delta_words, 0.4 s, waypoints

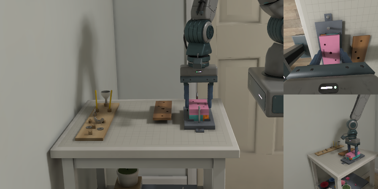R 162 371 1217, -1 100 0, -100 -1 8, 58. Base. Camera 1242, -1 26 96, 100 4 0

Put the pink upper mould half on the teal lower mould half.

R down 1 tipaway 0 open 12 B500500500
